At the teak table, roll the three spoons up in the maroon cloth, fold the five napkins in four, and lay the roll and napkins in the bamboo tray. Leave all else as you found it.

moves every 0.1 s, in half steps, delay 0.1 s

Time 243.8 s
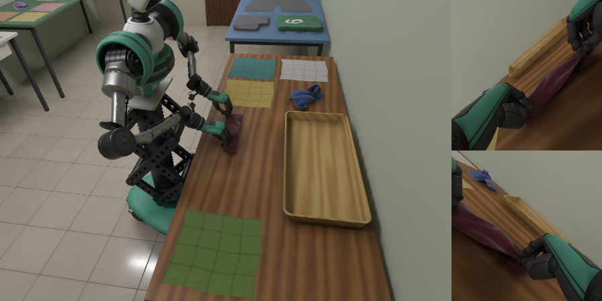C542 R491715510531595500595469498000t516552619i524560625m504557624r487554622l473556609e406658441 L493717563529595491409530528000t516447619i524444625m504449622r487449622l472447609e443669659

R500502500500500504500 L500508500504500512500
R500502500501500506500 L500508500505500513500
R500500500501500506500e512496496 L500506500506500515500
R500500500501500506500 L499506498506500515500
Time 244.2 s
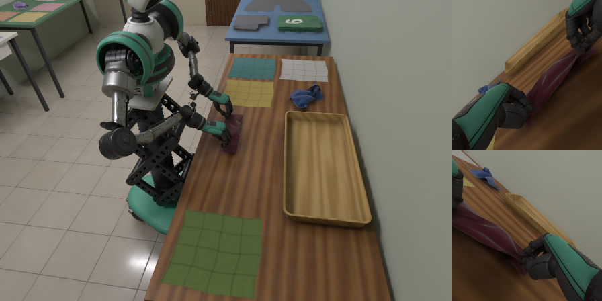C542 R491716510527596500596473498000t516552619i524560625m504557624r487554622l473556609e407658441 L493719563520598494407521528000t516447619i524444625m504449622r487449622l472447609e444669658

R500500500500500504500t503517491i496482493 L499506498505500513500t503483490m500504499
R498500501500500504500t502511495i496485495m500496499 L498504501503500510500t502490495i497514495m500502500r500499500l500499500
Rt502508496i497487496m500497499 L498502501502500508500t500505502i498506498m500497502r500495500l500495500
R498500501499500503500t502503499i499489497m500498500r500501500l500501500 L498502501502500508500t499516505i498499500m500493502r500493500l501494500
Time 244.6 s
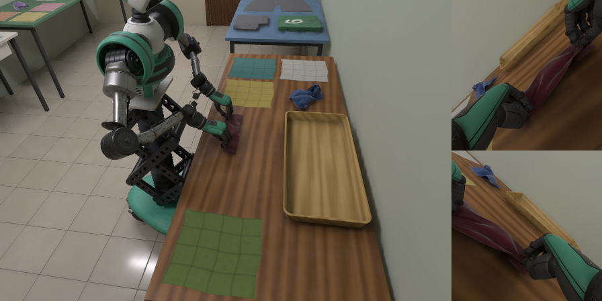C542 R490716510524597500597476498000t515551620i522560626m504557624r487554622l473556609e408658440 L492720563512599497405512529000t516447619i523444625m504450623r487448622l472446609e446670657

R498500501499500503500t501492502i499495498m501501500r500504500l500504500 L498502501502500508500t499518505m500492503l500495500
Rt500484504i499500499m500503501r500507500l500506500 L496500502501500506500t499516504i499497500m500492502r500495500l500495500
R498500501501500502500t500483504i499499499r500505500l500504500 L496500500503500505500t500508502m500496501e509494500
R498498501499500503500t500483503i500504500m500505501r500506500l500505500 L494500501503500505500t500504500i499496500m500497500r500497500l500496500e508496498
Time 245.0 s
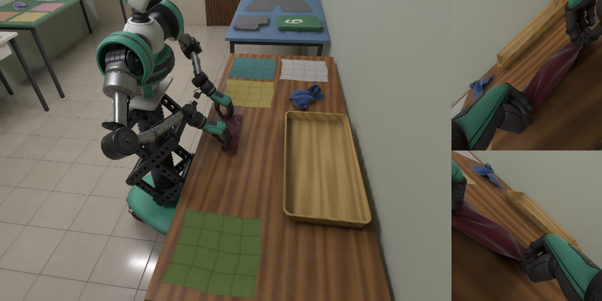C542 R490716510522597500597478498002t515541623i521558625m504559625r487559622l473561609e409658441 L491721563507600498405508529009t515465624i522442625m504441625r487441622l472439609e447670656

R497498499500500504500t500493501m500503500r500503500 L494500501
R498498501t500497500i500504500m500503500r500503500l500504500 L488502504500500504500m500498500r500498500l500498500
R498494501500502504500t500499500m500502500r500502500 L487500505t500502500i500498500r500498500l500498500
R498490501 L480500506
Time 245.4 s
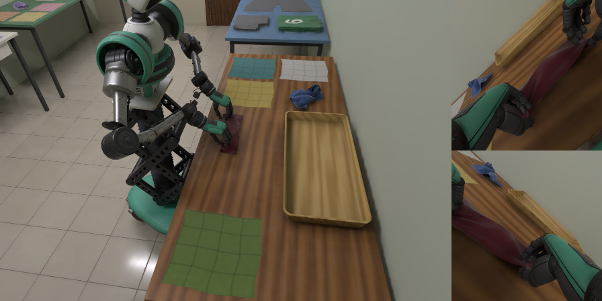C542 R489716510520598500598480498017t515531624i521562625m504563625r487563622l473565609e409658440 L489721564504600499404504529014t515468624i521439625m504439625r487438622l472436609e448669656

R498486501500502504500i500502500m500502500r500502500l500502500 L476500506m500499500
R498482501500502504500t500499500m500501500 L474502507501500502500
R499482503501504506500t500499500m500501500r500502500 L474500507t500501500i500499500m500499500r500499500l500499500
R499484503501504506500m500501500 L480500506
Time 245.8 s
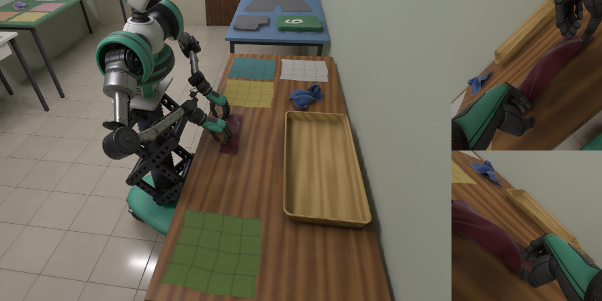C542 R489713511517599500598483497020t515529624i521565625m504565625r487565622l473567609e410657440 L485721565504600499404504529017t515469624i521438625m504437625r487437622l472435609e446669658

R499488503501502506500t500499500i500501501l500501500 L486500507t500501500i500499500m500499500r500499500
R501490502499502507500t500499500 L495496507t500501500r500499500
R504490503499502507500t500498500i500501500m500501500r500501500 L500490509t500501500i500499500m500498500r500499500l500499500
R509492504499504507500 L507482514501498497500t500501500r500499500
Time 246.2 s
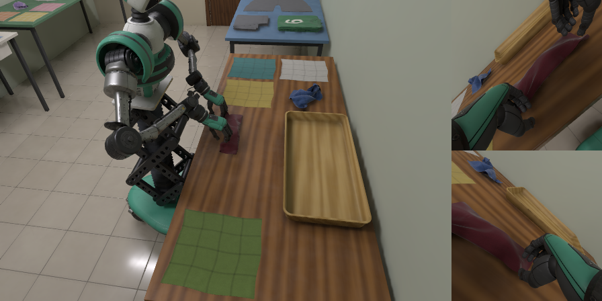C542 R489711511512599499599488494022t515528624i521566626m504565625r487566622l473568609e411658441 L482721566503600499404503529019t515470624i521437625m504436626r487436622l472434609e445668659

R510492506501502506500i500501500m500501500r500501500l500501500 L511478517500498496500t500502500i500498500r500499500l500498500
R513492507502502508500 L512476519498498496500r500499500
R513492507501502511500t500499500i500501500m500501500r500501500l499502500 L514476522498498496500t500503500i500497500m500498500r500497500l500497500
R515494508501504511500 L517480527498498496500
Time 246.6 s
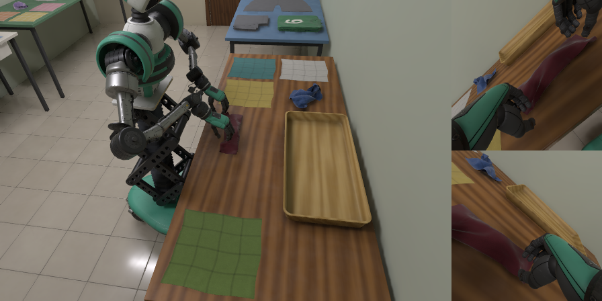C542 R491709512507600500599493493024t515527624i521567626m504566625r487567622l473569609e414660442 L484716570506600499404506528022t515472624i521435625m504435626r487435622l472432609e445665662

R518494509500504509500i500501500m500501500r500501500 L522482529498498496500t500502500i500497500m500497500r500497500l500497500
R519494510500502509500 L531484533500498496500t500502500m500497500r500498500
R519494510501502511500t500499500i500501500m500501500r500501500l500501500 L537484537500498496500t500503500i500498500m500497500r500498500l501498500
R517494511501502511500i500501500 L542486541500496496500i500497500m500497500r500497500l501497500
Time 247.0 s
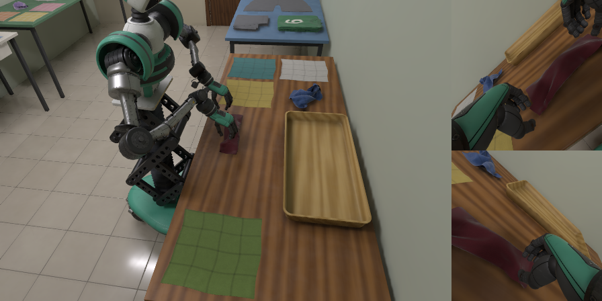C542 R494708514500600500600500491026t515526624i521567625m504567625r487568622l472570609e420662445 L490713576508600498404509527028t514474624i521432625m504431626r487431622l472429609e445659667

R517496511500502509500i500501500m500501500r500501500 L544486545498496496500t501503500
R517496511500502509500t501499500 L546488544498496496500t501503500i500497500m500497500r500497500l500497500
R520496512502502508500t501499500i500501500m500501500r500501500l500501500 L546488544500496496500
R518496513501502506500 L544490540500496496500t500503500i500497500m500497500r500497500l500497500
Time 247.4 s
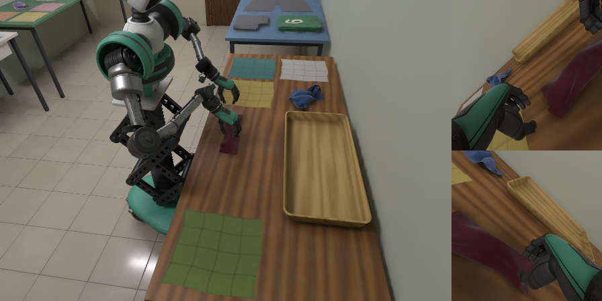C542 R497707516493600501599507489028t515525624i521568625m504568625r487569622l472571609e425665449 L498710585511599497404511524035t515478624i521428625m504428626r487428622l473426609e445650673

R515498512501502506500t500499500 L538490539t500503500
R514500513501502506500 L535492536498496496500t500503500i500497500m500497500r500497500l500497500
R515500515501502506500 L532492535498496496500t500503500
R516502517500504504500 L532492535500496496500i500498500r500498500l500498500
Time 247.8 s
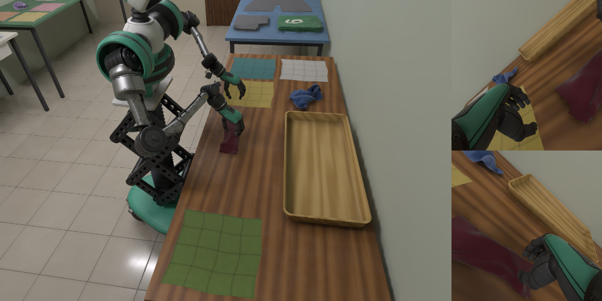C542 R500707519489599502599512488029t515524624i521569625m504569625r487570622l472572609e429667453 L506709592513599497403514521041t515481624i521425625m504425626r487425622l473423610e445642676

R517504520500504504500 L534492534501496497500t500503500i500498500m500498499r500498500l500498500
R517506520500502504500 L531494533499494498500t500502500
R517504520500502504500 L530494532499494498500t500502500i500498500m500498500r500498500l500498500
R514504518500502504500 L524494528499496498500r500498500
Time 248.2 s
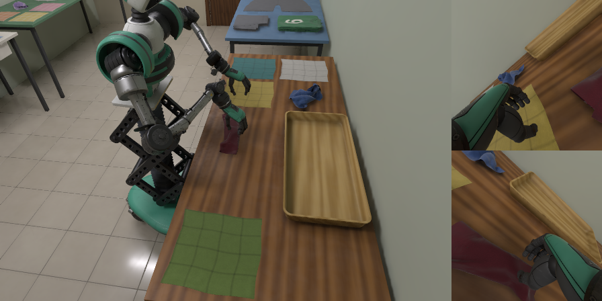C542 R503708523485599502598515486029t515524624i521569625m504569625r487570622l472572609e434669458 L513707599515599497403516518046t515484624i521423625m504423625r487423622l473421610e445637678

R513504516 L521494523501496497500t500502500i500498500m500498500r500498500l500498500
R508504511501502502500 L516496517
R506502508 L510498511499498498500r500499500
hold
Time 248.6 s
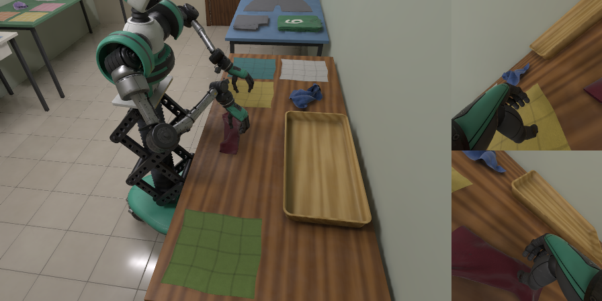C542 R505709526483598503597517484029t515524624i521569625m504569625r487570622l472572609e437670462 L517707604517599498403517516049t515485624i521421625m504421625r487421622l473419610e445634679

hold
hold
R500502500501500502500
R502504499500500504500
R504506500500500509500e513494502
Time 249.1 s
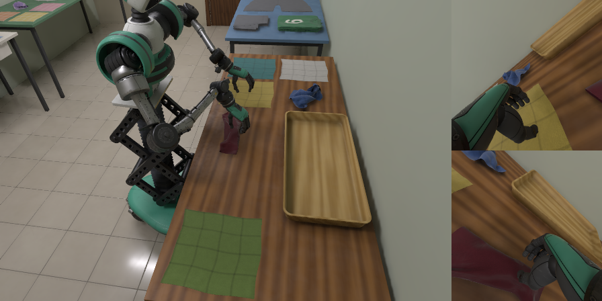C542 R506709526482598503597518484029t515524624i521569625m504569625r487570622l472572609e438670462 L517706604517599497403517516050t515485624i521421625m504421625r487420622l473419610e445633679

R506508499502500512500m500501500
R508512498504500516500
R508516498503500519500
R509516500504500521500
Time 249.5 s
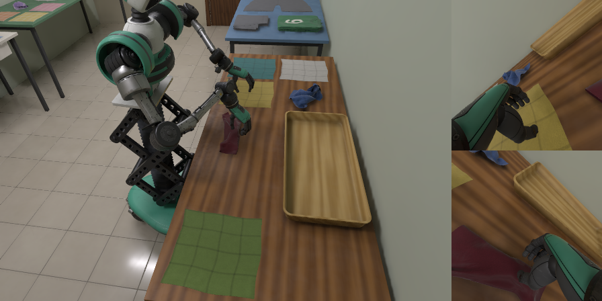C542 R507711526473596505595527485030t515524624i521569625m504570626r487570622l472572609e440669463 L517707604517599497403517516050t515485624i521421625m504421625r487420622l473419610e445633679

R509516500504500521500
R510516497503500519500
R508516498503500519500
R506514499502500517500
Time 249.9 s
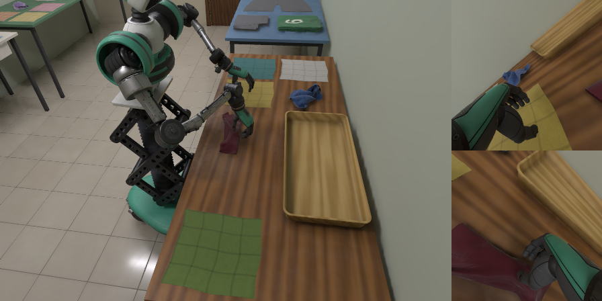C542 R508715526460591507590541485030t515524624i521569625m504570626r487570622l472572609e444669467 L517707604517599497403517516050t515485624i521421625m504421625r487420622l473419610e445633679

R507510501503500514500i500501500r500501500
R506506499501500511500
R504504500501500506500
hold
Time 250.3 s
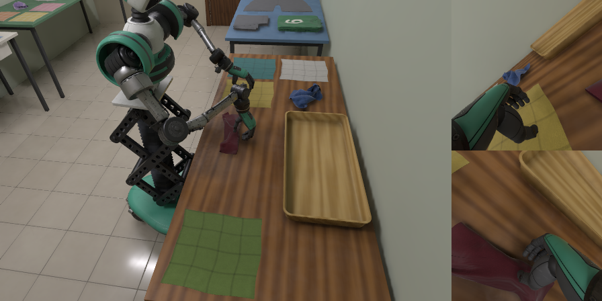C542 R509717526451587508586549486030t515524624i521570625m504570626r487571622l472572609e447669470 L517707604517599497403517516050t515485624i521421625m504421625r487420622l473419610e445633679

hold
R500500500500500500500
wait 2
R496500500500500496500
R493500499499500489500
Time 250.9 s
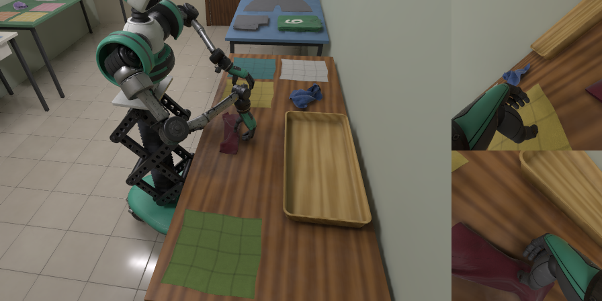C542 R509717526451587508586550486030t515524624i521570625m504570626r487571622l472572609e447669470 L517707604517599497403517516050t515485624i521421625m504421625r487420622l473419610e445633679

R488500499497500481500 L500498500
R487500500495500473500
R485502501494500471500
R485502501495500473500
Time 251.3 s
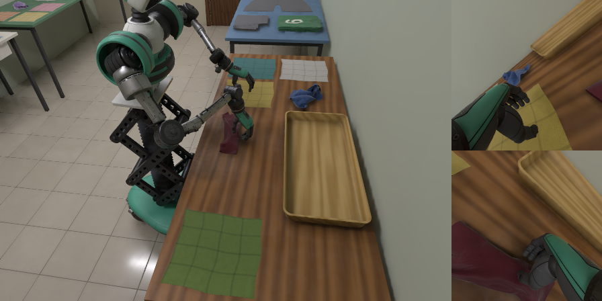C542 R507717526464593506592537485030t515524624i521570625m504570626r487571622l472572609e443670467 L517706604517599497403517516050t515485624i521421625m504421625r487420622l473419610e445633679

R489500501497500477500
R491500500498500483500
R496500500
hold
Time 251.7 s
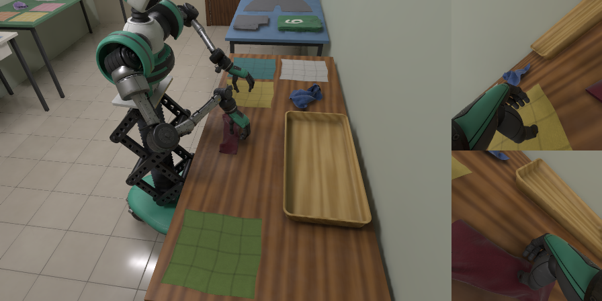C542 R506718526478597504596523484030t515524624i521570625m504570626r487571622l472572609e437671463 L517706604517599497403517516050t515485624i521421625m504421625r487420622l473419610e445633679

hold
hold
R498500501t500502500i500498500m500499500r500495500l500496500
Rt500507498i500496499m500497499r500493500l500494500
R496498500t500501500i500499500m500499500r500496500l500497500
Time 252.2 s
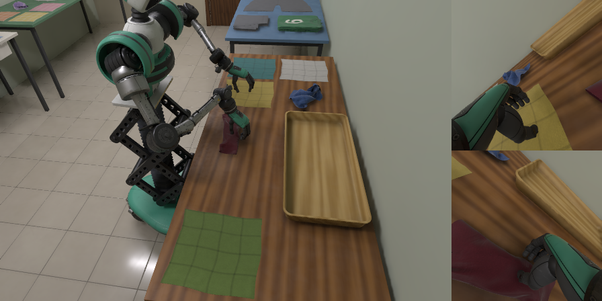C542 R506718526478597504596523484029t515525624i521569625m504570625r487568622l472570609e437671463 L517706604517599497403517516050t515485624i521421625m504421625r487420622l473419610e445633679

Rt500508498i500496499m500497499r500497500l500497500
R497498499499500498500t500498501i500499500m500498500r500501500l500501500 L500500500
Rt500501500m500499500r500498500l500497500
R498500501t501509498i500495499m500497499r500497500
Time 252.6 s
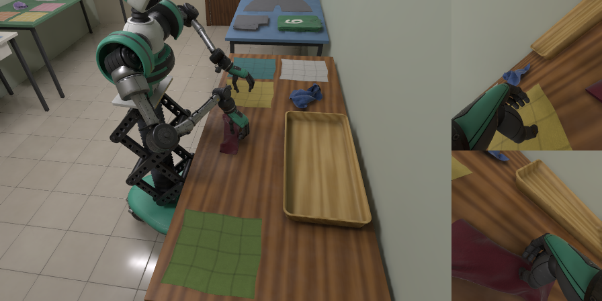C542 R505717526478598504596522484021t515529623i521566625m504566625r487565622l472567609e437671463 L517706604517599497403517516050t515485624i521421625m504421625r487420622l473419610e445633679

R496500502t502521493i499489497m501494498l500497500
Rt503525491i499487496m501493498l500498500
R497498499t502518493i499490497m500494499r500498500l500498500
R497498499i500492498m500495499r500497500l500497500
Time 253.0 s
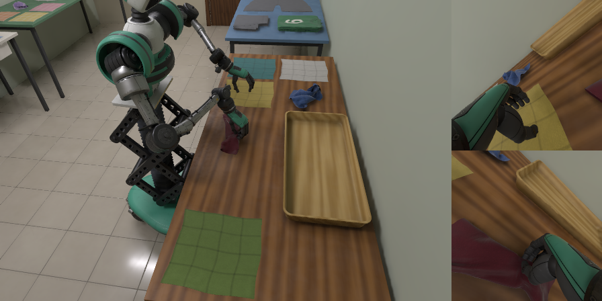C542 R505717526478598503596522484000t516545619i520559623m505561623r487562622l472564609e437671463 L517706604517599497403517516050t515485624i521421625m504421625r487420622l473419610e445633679

Rt501511495i500491497m500496499r500497500l500497500
Rt501512495i500489497m500496499r500497500l500497500
R497498499m500496499r500497500l500497500
R496498500t501513494i499488496m500496499
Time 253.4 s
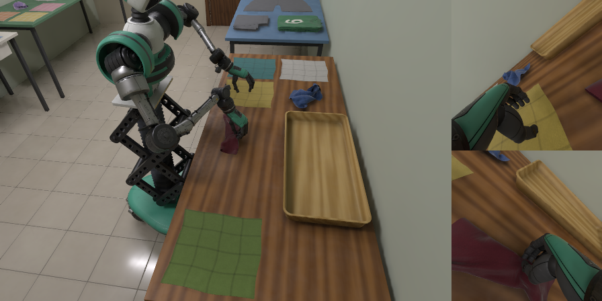C542 R505717526478598503596522484000t516545620i521559624m504558623r487558622l472560609e436671463 L517706604517599497403517516050t515485624i521421625m504421625r487420622l473419610e445633679

R496500500501500497500t502514494m500495499r500497500l500498500
Ri499487496l500498500
R498498501
R498498501t502515493i500486495m500495498r500498500l500498500
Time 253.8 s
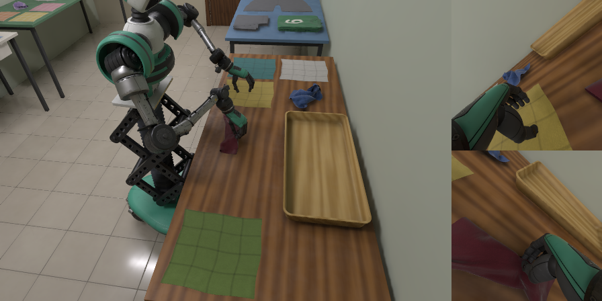C542 R504717526479598504597521484000t516545620i520559625m504556624r487555622l472558609e436672462 L517706604517599497403517516050t515485624i521421625m504421625r487420622l473419610e445633679

R496498502t502516493i500486495l500498500
hold
Ri500485495m501495499
Rt502517492r500499500l500499500
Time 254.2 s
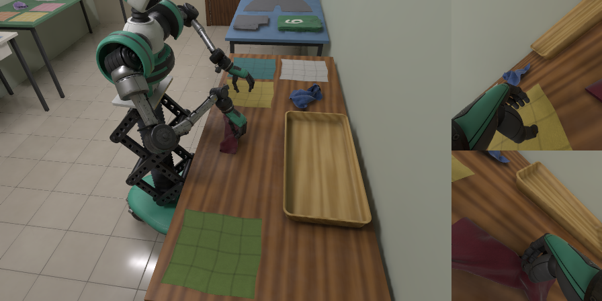C542 R503717526480598504597521484000t517545621i521558625m504555624r487554622l472555609e435672462 L517706604517599497403517516050t515485624i521421625m504421625r487420622l473419610e445633679

hold
Rt501518492i499484494m500494498r500498500l500498500
hold
Rt501519491
Ri498483493m500494497r500498500l500499500
Rl500499500
R500498500
R498496501t501519491
R496492500499500498500
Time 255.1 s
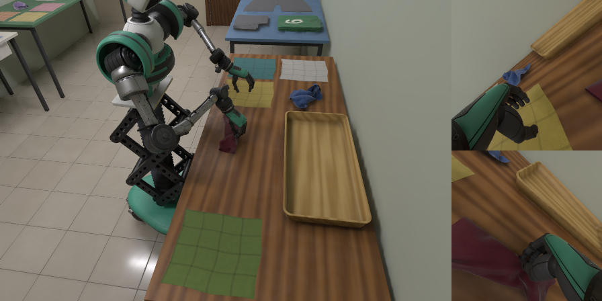C542 R503717526479598504597521484000t517546621i524557626m503553624r487550622l472553609e435672462 L517706604517599497403517516050t515485624i521421625m504421625r487420622l473419610e445633679

R494488501498500496500
R493486499499500494500l500499500
R494482501499500494500
R493482499499500494500
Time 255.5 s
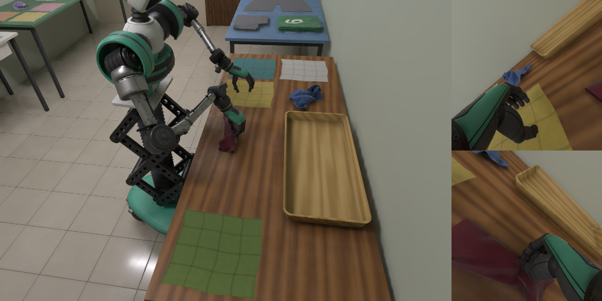C542 R502715526483598503597518484000t517546622i524558626m503553624r487550622l472552609e435671462 L517706604517599497403517516050t515485624i521421625m504421625r487420622l473419610e445633679

R492482502
R494488501500500496500
R496490502e503494494
R496494500
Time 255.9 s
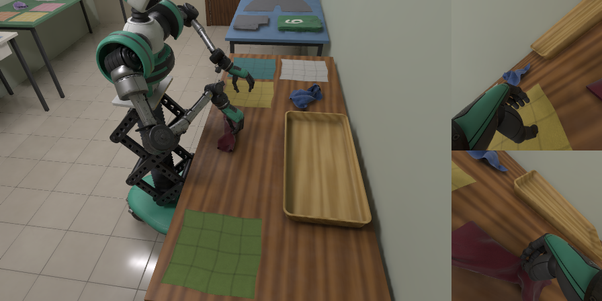C542 R501712527486599503598514484000t517547622i524558626m503553624r487550622l473552609e434671461 L517706604517599497403517516050t515485624i521421625m504421625r487420622l473419610e445633679

hold
hold
hold
R498496501499500498500
R494492501498500496500
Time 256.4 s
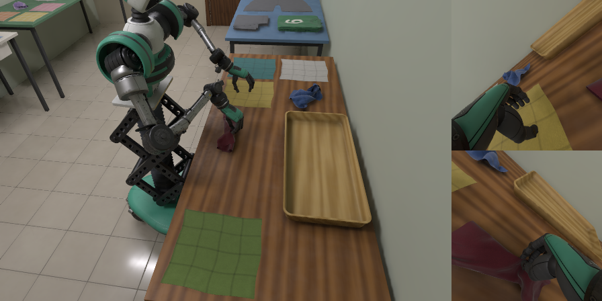C542 R501711527486599503598514484000t517547622i524558626m503553624r487550622l473552609e434670460 L517706604517599497403517516050t515485624i521421625m504421625r487420622l473419610e445633679

R486490503498500492500
R479488504498500488500
R476486506497500486500
R474484507497500486500
